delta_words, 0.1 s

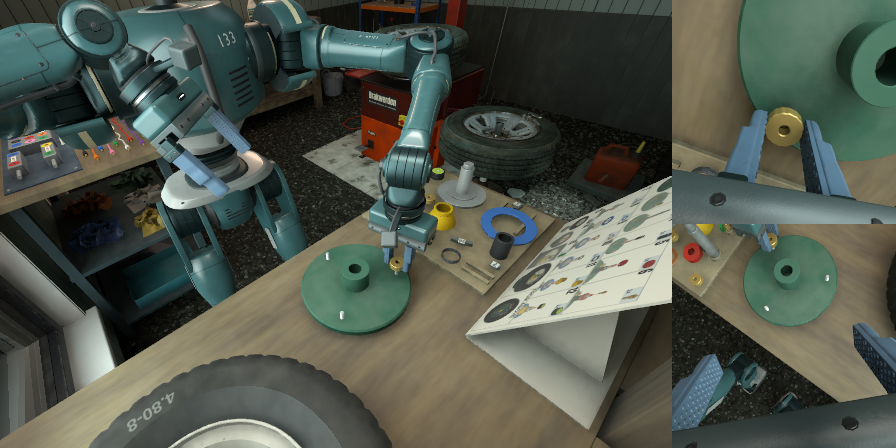R -173 235 418, 54 84 -2, -5 1 -100, 110. L 95 466 416, 0 100 0, -80 0 60, 29. Base. Camera 526, -4 66 75, 100 6 0

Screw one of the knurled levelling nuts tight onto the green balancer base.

R right 0 L down 6 close 4 B500500500
